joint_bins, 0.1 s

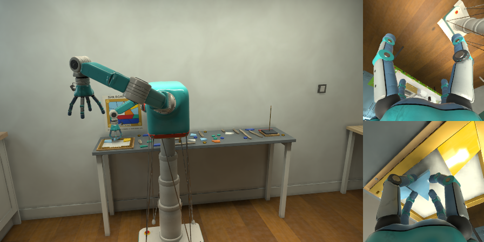R joints 33 71 -58 78 80 -64 -85, 408 -530 40, -2 -1 -100, -15 99 -1, 36, tips 0 -26 123, 23 0 122, 0 23 122, -26 0 123. L joints 91 92 -62 100 -68 110 -57, 389 428 485, 0 0 -100, 0 -100 0, 126, tips 0 73 123, 73 0 123, 0 -73 123, -73 0 123. Torso joints 553. Base. Camera 98 1600 738, -12 -96 -26, -99 12 -2

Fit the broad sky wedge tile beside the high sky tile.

127 126 127 126 127 130 127 43 128 128 128 128 127 128 128 129 128 128 128 128 128 128 128 128 128 128 128 255 128 128 128 128 128 128 128 128 128 128 128 128 128 128 128 128
